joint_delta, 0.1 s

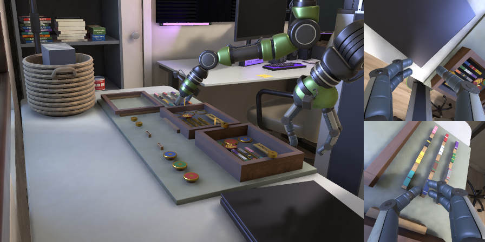R joints 58 -12 90 9 -42 96, 238 -598 778, -27 -60 -75, -93 -3 36, 13, tips 0 -16 145, 12 14 147, -12 14 147. L joints -10 16 82 39 -87 106, 564 66 889, -1 0 -100, 8 -100 0, 47, tips 0 32 145, 12 -32 147, -12 -32 147. Torso joints 713. Base. Camera 1313 333 1196, -72 -61 -33, -66 75 2

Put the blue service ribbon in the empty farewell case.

R500500500501500499494t500505500i500495500m500495500 L500500500500500500501t500500500i500500501m500500501 B500500500
